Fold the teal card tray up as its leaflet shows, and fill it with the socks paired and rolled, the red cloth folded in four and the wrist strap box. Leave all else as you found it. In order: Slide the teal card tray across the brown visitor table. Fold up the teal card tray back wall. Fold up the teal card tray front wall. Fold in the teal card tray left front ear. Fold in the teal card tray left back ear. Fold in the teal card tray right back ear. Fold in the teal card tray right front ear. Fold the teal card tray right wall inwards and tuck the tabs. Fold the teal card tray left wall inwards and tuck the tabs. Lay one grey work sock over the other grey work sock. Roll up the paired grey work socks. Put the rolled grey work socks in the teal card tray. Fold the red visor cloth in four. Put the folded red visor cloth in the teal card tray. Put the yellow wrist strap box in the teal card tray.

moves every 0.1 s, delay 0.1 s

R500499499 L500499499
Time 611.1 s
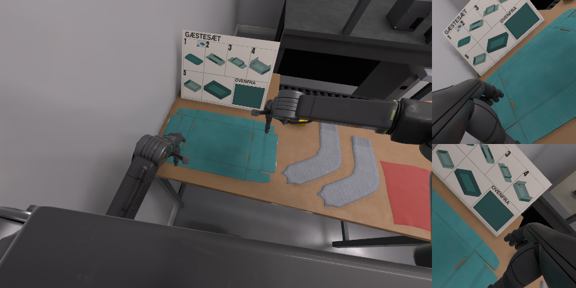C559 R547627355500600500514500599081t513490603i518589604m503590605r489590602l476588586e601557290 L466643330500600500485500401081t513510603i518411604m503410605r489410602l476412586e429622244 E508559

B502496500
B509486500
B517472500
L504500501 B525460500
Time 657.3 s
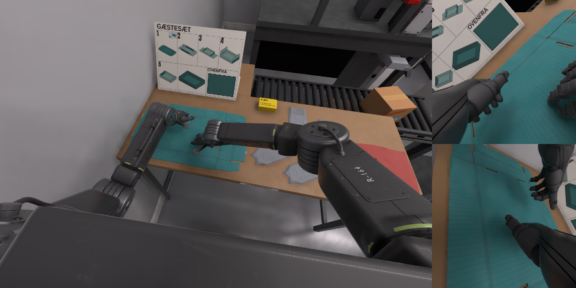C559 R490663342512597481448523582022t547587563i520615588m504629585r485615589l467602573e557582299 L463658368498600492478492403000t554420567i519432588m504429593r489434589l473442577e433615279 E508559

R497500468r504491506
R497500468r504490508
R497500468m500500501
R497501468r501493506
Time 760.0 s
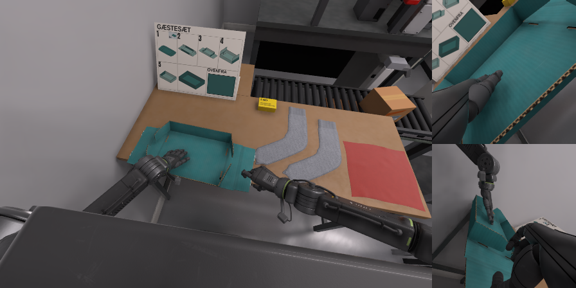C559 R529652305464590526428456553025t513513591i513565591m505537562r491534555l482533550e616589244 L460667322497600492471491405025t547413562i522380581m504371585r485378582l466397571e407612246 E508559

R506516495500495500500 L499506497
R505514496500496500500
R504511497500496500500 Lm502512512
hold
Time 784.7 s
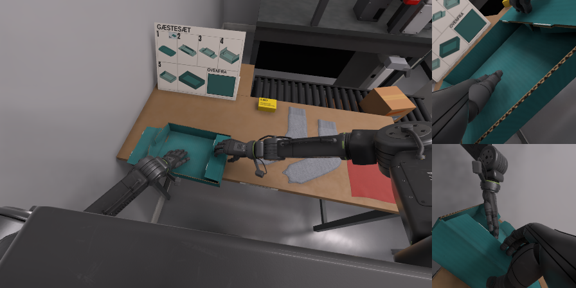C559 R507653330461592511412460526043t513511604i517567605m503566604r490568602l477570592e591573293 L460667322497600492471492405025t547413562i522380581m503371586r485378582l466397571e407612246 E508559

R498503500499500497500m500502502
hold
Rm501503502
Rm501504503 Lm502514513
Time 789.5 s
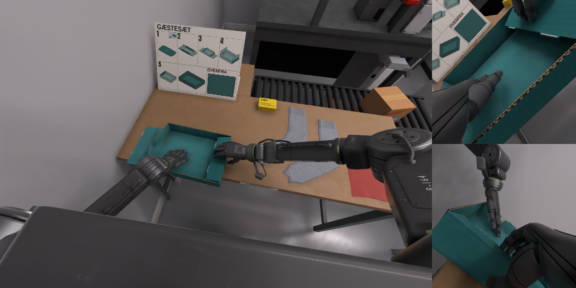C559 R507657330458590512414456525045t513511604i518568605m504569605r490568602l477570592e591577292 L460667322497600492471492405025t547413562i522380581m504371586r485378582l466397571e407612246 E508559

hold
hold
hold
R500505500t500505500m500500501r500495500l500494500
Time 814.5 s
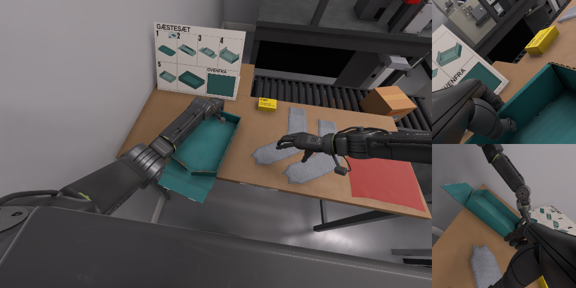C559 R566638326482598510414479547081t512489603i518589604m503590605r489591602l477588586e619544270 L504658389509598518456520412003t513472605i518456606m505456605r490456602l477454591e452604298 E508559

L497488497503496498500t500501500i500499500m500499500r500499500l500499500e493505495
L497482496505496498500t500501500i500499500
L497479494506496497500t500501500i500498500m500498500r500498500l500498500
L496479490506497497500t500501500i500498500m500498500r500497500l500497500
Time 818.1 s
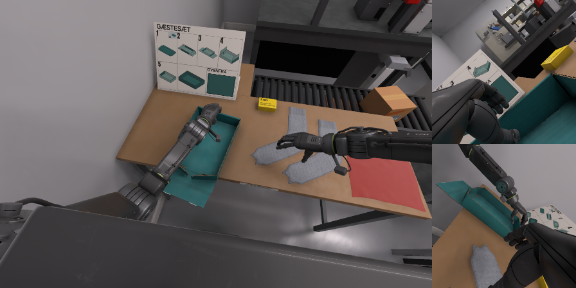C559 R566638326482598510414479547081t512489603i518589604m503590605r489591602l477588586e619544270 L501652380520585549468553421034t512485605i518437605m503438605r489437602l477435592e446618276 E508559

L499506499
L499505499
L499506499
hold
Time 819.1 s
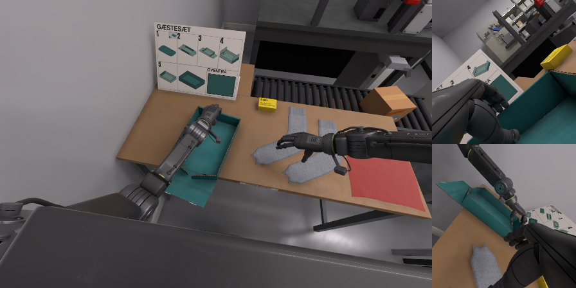C559 R566638326482598510414479547081t512489603i518589604m503590605r489591602l477588586e619545270 L501654380520584550468554422036t512485605i518437605m503435605r489437602l477435592e447618276 E508559

L499506500
L499507500
L500508500i500502500m500505500
L500509499
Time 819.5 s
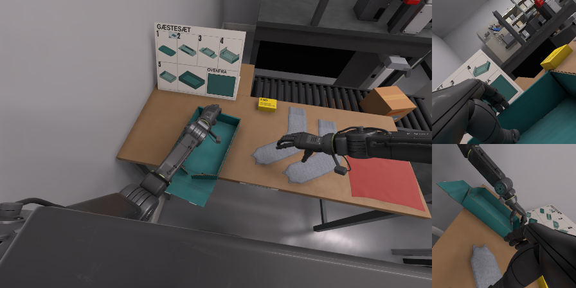C559 R566638326482598510414479546081t512489603i518589604m503590605r489591602l477588586e619545270 L501654380520584550468554422036t512485605i518437606m504435605r489437602l477435592e447618277 E508559

Lm500506500
Li499503499m500507500
hold
Lm501508500
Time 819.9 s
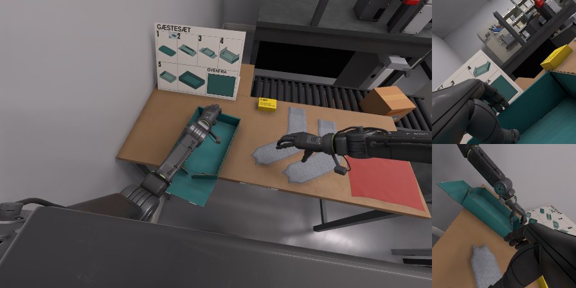C559 R566638326482598510414479546081t512489603i518589604m503590605r489591602l477588586e619545271 L501654380520584551468555422036t512485605i517437606m503435605r489437602l477435592e448618277 E508559

hold
Lm501509500
Li501503500
Lm501510500
L499508500
L499505500m501510499
L499501500m501510499
L499495500m500511499
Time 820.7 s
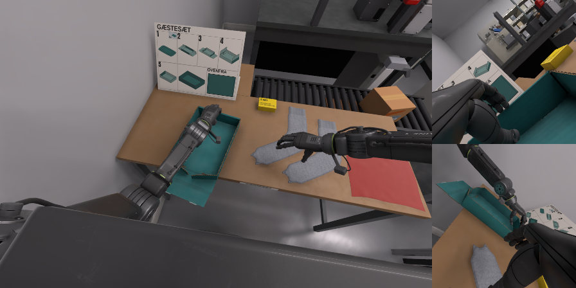C559 R566638326482598510414479546081t512489603i518589604m503590605r489591602l477588586e619545271 L501654380520584551468555422035t512485605i518438605m504436606r489437602l477435592e448618277 E508559

L499490499
L499484498m500509498
L499480497i500499500
L499483497i500498500m500497500
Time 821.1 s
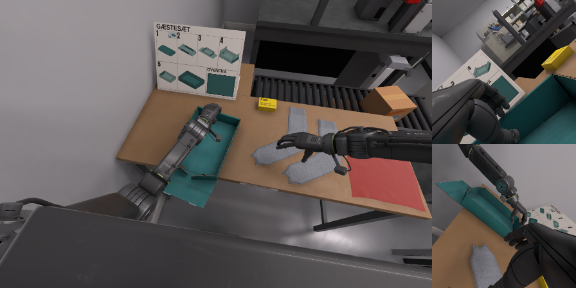C559 R566638326482598509414479546081t512489603i518589604m503590605r489591602l477588586e619544269 L501651379519585549468553421029t512485605i518440605m504445605r489437602l477435592e446618276 E508559

Lm500493501
Lm500492501
hold
hold
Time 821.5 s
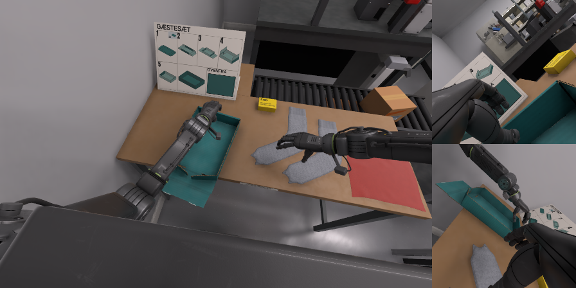C559 R566637326482598510414479547081t512489603i518589604m503590605r489591602l477588586e619544270 L501648379520585549468553421034t512484605i518438605m504439605r489437602l477435592e444618276 E508559

hold
hold
L499499499
hold
L499498499
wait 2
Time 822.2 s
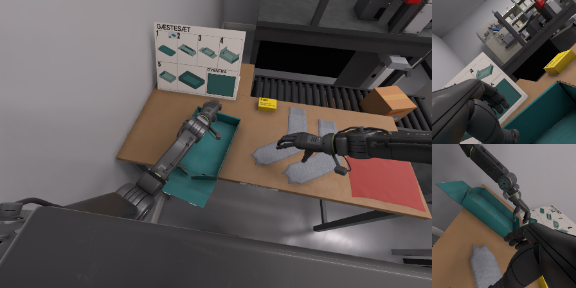C559 R566638326482598510414479547081t512489603i518589604m503590605r489591602l477588586e619544270 L501647379520585549468553421034t512484605i518438605m504437605r489437602l477435592e444618276 E508559

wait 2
Rt505502501i500502499
Rt527518502i501511495m500507499r500502499
Rt547544492i502519489m500518496r499509496l498503498
Rt546567475i503524483m500527490r498519490l494508494
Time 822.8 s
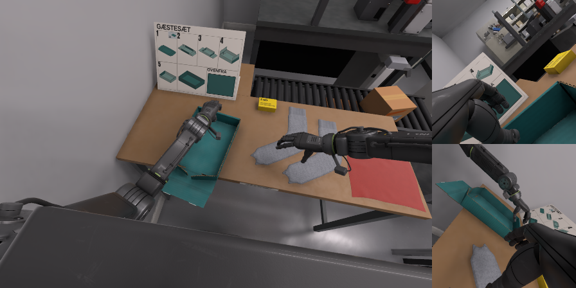C559 R566638326482598510414479547081t520493604i518592603m503591605r489591602l477588586e619544270 L501647379520585549468553421034t512484605i518438605m504437605r489437602l477435592e444618276 E508559

Rt517577461i503521483m501526487r496526483l491514488
Rt489561465m501518489r497517488l492513488
Ri501506494m501512490r498511491
Ri501502497m500507493r499506494
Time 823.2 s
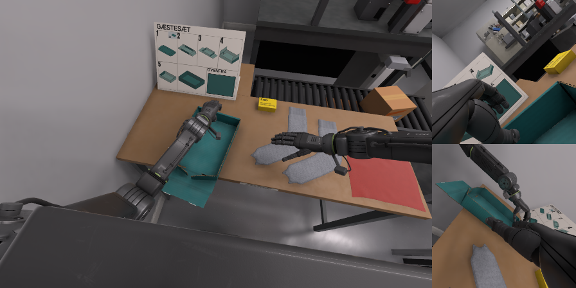C559 R566638326482598510414479547034t563574569i522618584m504621593r486615588l469600576e619544270 L501647379520585549468553421034t512484605i518438605m504437605r489437602l477435592e444618276 E508559

Rt493504498l499501498
L498495497t500505500i500494500m500495500r500495500l500495500
Rm500501499 L496488491499500500500t500510500i500489500m500489500r500489500l500489500
Rl500500499 L491481481498500501500t500515500i500484500m500484500r500485500l500486498
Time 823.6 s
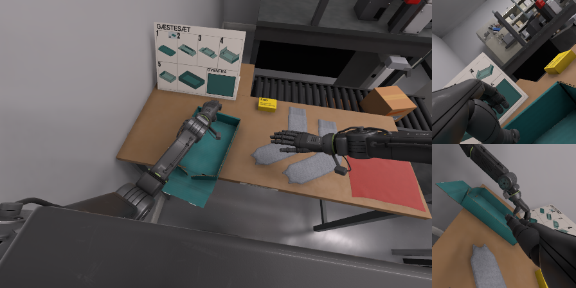C559 R566638326482598510414479547024t547587563i523620582m504628586r485621582l467602573e619544270 L501647379520585549468553421034t512485605i518438605m504437605r489437602l477435592e444618276 E508559

Rl500500499 L486477467t500518500i500483500m500482500r500484500l500486496e475505480
L481479455498499501500t500518499i500483499m500483500r500483500l500488494e471507468
Rl499503496 L478484446499499500500
Rl499503496 L476490441500498499500
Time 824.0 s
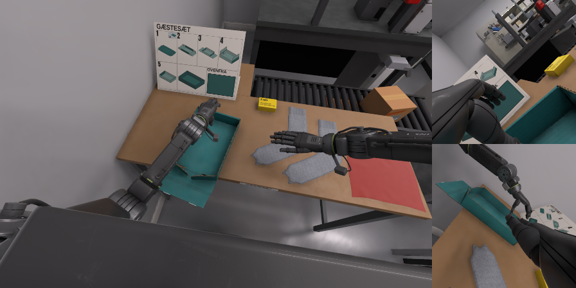C559 R566638326482598510414479546025t546587562i523620581m504629585r485621582l467600575e619544269 L498641371519586547468551420076t512505605i518416605m503416606r489417603l477418589e438619271 E508559

L475494439501498499500
L475495438
L475496437502499500500
Re502503497 L479497447502499500500
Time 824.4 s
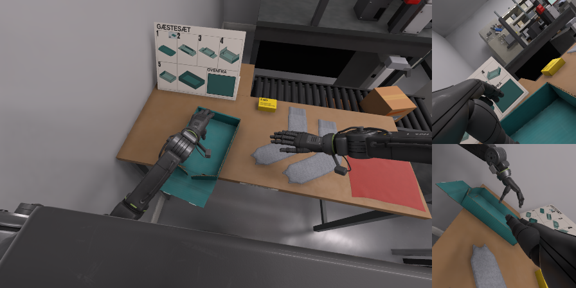C559 R566638326482598510414479546025t546587562i523620581m504629585r485621582l467601574e619544270 L492639356519586548469551420081t512511603i518411604m503411606r489410603l477415587e430622255 E508559

Re505510493 L485498464
Re507514488 Le494498481
Re507517485
Re508519484 Le499501499
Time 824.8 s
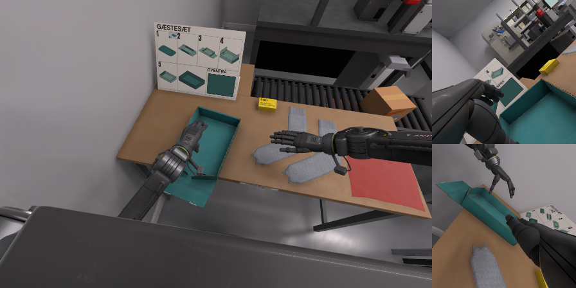C559 R566637326482598509414479546025t546587562i523620581m504629585r485621582l467601574e620546269 L486638341518585550470553421081t512511603i518411604m503411606r489410603l477415587e426621242 E508559

Re507520484
Re507521482
Re506523482
Re505526481
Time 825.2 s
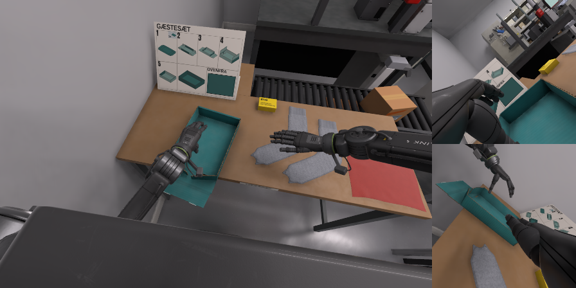C559 R566637326482598509414479546025t546587562i523620581m504629585r485621582l467602574e622552263 L485637341518585550470553420081t512511603i518411604m503411606r489410603l477415587e425621241 E508559

Re504526481
Re503526481
Re501526483
Re500526483
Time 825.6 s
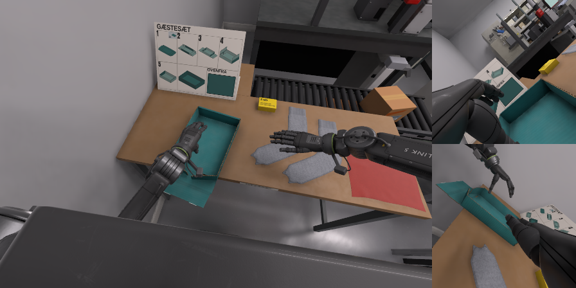C559 R566637326482598509414479546025t546587562i523620581m504629585r485621582l467602573e624559258 L485638341518585550470553420081t512511603i518411604m503411606r489410603l477415587e425621241 E508559

Re499527483
Rl500500499e497529484
Re496529484
Re494531484
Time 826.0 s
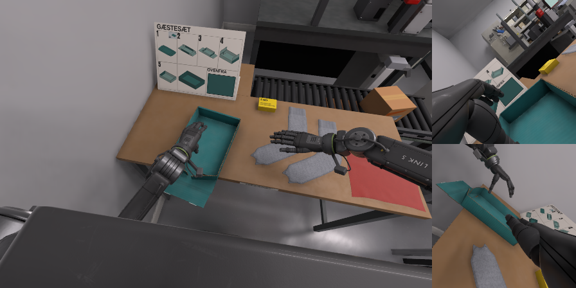C559 R566638326482598509414480546025t546587562i523620581m504629585r485621582l467602573e623567253 L485638341518585550470553420081t512511603i518411604m503411606r489410603l477415587e425621241 E508559

Rl500500499e492532484
Rl500503497e489535483
R496500501e488533488 L496500491
R488502503500500499500e487528497 L489500474501499499500
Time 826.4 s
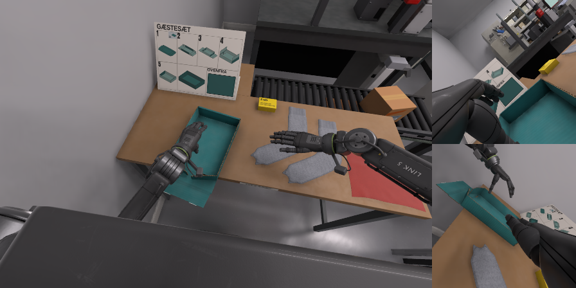C559 R566638326482598509414479546025t546587562i523620581m504629585r485621582l467600575e621577248 L485638341518585550470553420081t512511603i518411604m503411606r489410603l477415587e425621241 E508559

R475504507500500498500 L482500457503499499500
R460507511499500496500 L477500445504499498500
R448510514498500495500 L475501440505500498500
R441511517497500494500 L474501438505500498500
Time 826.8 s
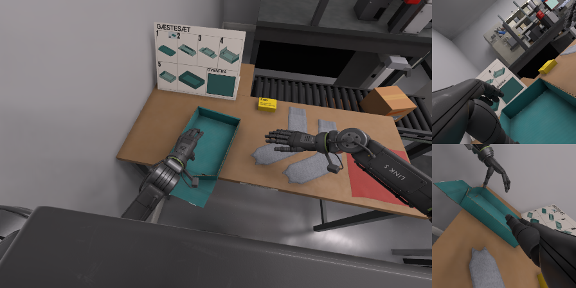C559 R560639328483598509413481546025t546587562i523620581m504629585r485621582l467603572e617585249 L482638331519584551471555421081t512511603i518411604m503411606r489410603l477415587e423618230 E508559

R438512518497500494500 L475503438505500498500
R438511519498500494500l499500499 L475505438505500498500
R438512518498500494500 L476511440506500498500
R438513518498500494500 L476520442508500498500
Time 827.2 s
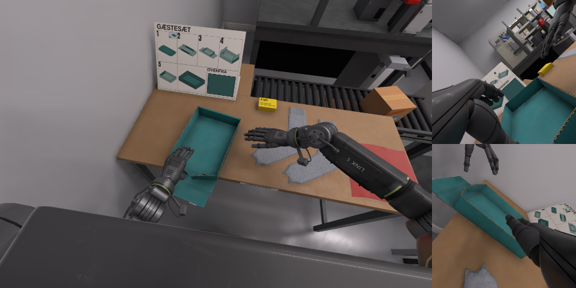C559 R543643333489599505412488547025t546587562i523620581m504629585r485621582l467603572e609592260 L475638313521581556473559424081t512511603i518411604m503411606r489410603l477415587e422608207 E508559

R438515518497500493500l501500500 L477530445510500497500
R439518519496500491500 L478538447511500496500
R442521519496500490500l501500500 L480544450511500496500
R447525518496500489500 L483549455511500496500
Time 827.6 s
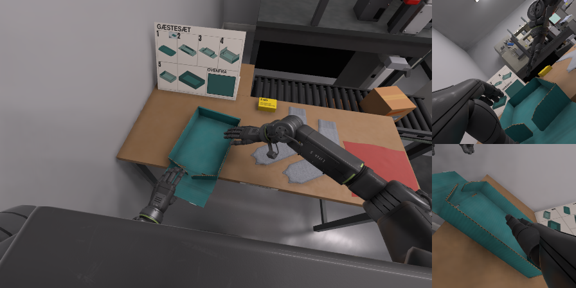C559 R525648339496600501412496547025t546587562i523620581m504629585r485621582l467601574e595597272 L468645297523574563474567430081t512511603i518411604m503411606r489410603l477415587e432597190 E508559

R456527515496500490500l499500500 L486554463511500496500e518511506
R469529510496500492500 L489559471511500496500e502523520
R481529506497500494500 L491560479510499496500e490531531
R489528503498500496500 L493559487509499497500e485534538
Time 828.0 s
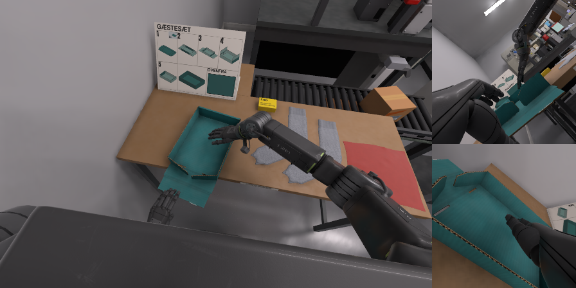C559 R512655343505600496412506547025t546587562i523620581m504629585r485621582l467600575e578600282 L464658286526567570477575438081t512511603i518411604m503411606r489410603l477415587e440598189 E508559

R494524501499500497500 L496554495506499498500e486534542
R497520500500500498500 L500548503504500499500e491531542
R499516499 L503537511e498526538
R500513499 L507525518e503520530
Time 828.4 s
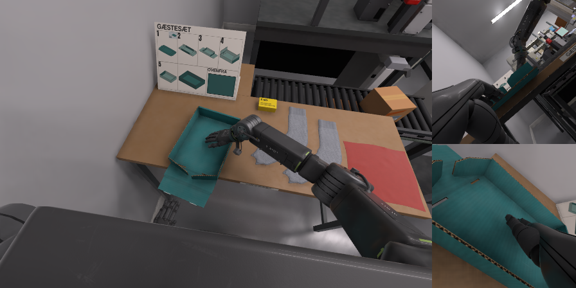C559 R509663345510599494412512547025t546587562i523620581m504629585r485621582l467601575e572601283 L462677283528558577481582446081t512511603i518411604m503411606r489410603l477415587e436608201 E508559

R500511499 L508513522e505514521
R500509499 L509506520e504510514
R500507499 L507502515e503506509
L504501509e501503505
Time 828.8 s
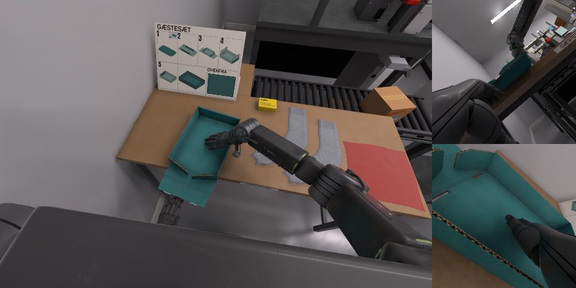C559 R508667345510599495412511547026t546587562i523620581m504631582r485622582l467601575e570602283 L464683289529557577480582446081t512511603i518411604m503411606r489410603l477415587e437613209 E508559

Ri500500501
hold
Rm499496505
Ri499498502
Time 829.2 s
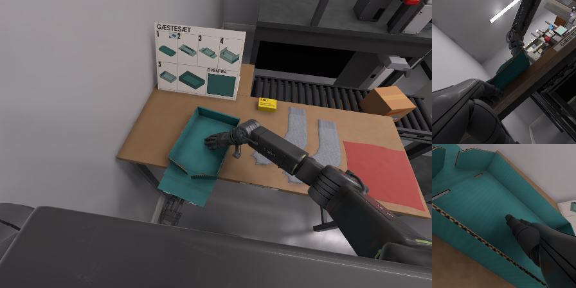C559 R508668345509600496412510547027t546587562i523621581m504632581r485622581l467601575e570602283 L465684291528558577480582446081t512511603i518411604m503411606r489410603l477415587e437614211 E508559

Ri499497503m499495506
Ri499498502
Ri500500499m499495506r501499501
Rm500495507 L500500501
Rm500494507
